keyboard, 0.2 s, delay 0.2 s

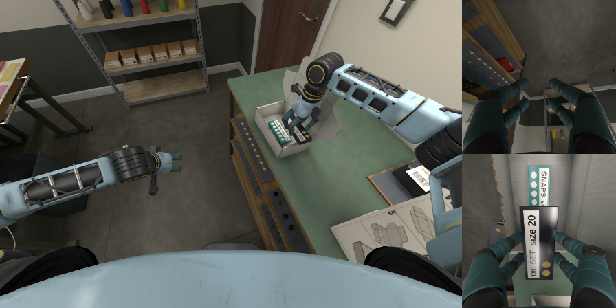R 241 480 414, 0 100 -1, 94 0 35, 44, tips 19 -30 130, 19 30 131, -19 30 131, -19 -30 131. L -217 525 291, 2 86 50, -100 0 4, 30, tips 18 23 131, 19 -23 131, -19 -23 131, -19 23 131. Base. Head 0 58. Camera 1455, 0 85 53, 100 0 0

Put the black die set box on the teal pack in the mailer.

R> a3 f1 w7 x15 L> a1 x1
